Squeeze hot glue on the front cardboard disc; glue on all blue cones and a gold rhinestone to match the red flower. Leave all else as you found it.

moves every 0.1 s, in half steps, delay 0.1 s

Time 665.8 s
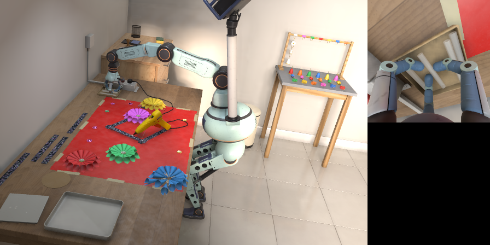C527 R413745802500600501410500457022t500481633i516509632m483510633e495659782

R500506500i503502501
hold
hold
hold
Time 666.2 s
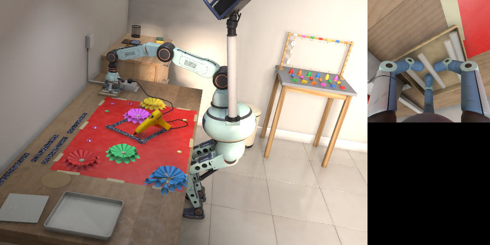C527 R413745802500600500410500457022t500481632i516510632m484510632e495659782

Rt500504501i498499501m504497500
R500504500i497498501
R499504502t500504500
R499506502t500504500i496497500m504498500
Rt500504500i501500500m504498500
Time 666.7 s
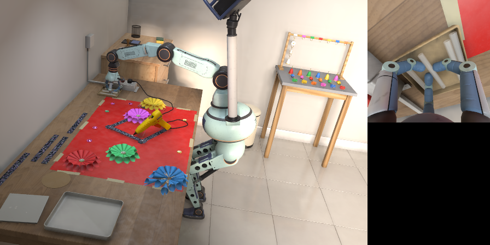C527 R413745803500600500410500457016t500484632i514508633m487507632e495659782

Rm504498500
Rt500504500m505498500
Rt500504500m505498500
Rt500504500m505498500
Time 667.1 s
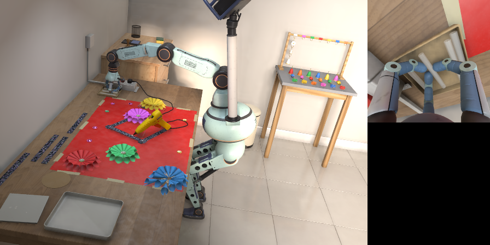C527 R413745803500600501410500457011t500488632i516509632m490505633e495659783

Rt500505500m505498500
R501502498t500505500m505498500
R501500498t500505500
R501496498t500501499i497499499m502499498
